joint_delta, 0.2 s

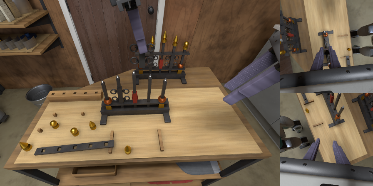R joints 126 75 -99 122 -64 87 -9, 374 -255 291, 17 29 -94, 86 -51 0, 47. L joints 113 5 -88 54 -64 95 -37, 526 -32 347, 0 -25 -97, -100 2 0, 19. Torso joints 361. Base. Head -3 46. Camera 151 -4 532, 69 -4 -72, -5 -100 0

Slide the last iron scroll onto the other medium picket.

R500499500501500500501500 L480470493493488470512482 B500500500 E501500
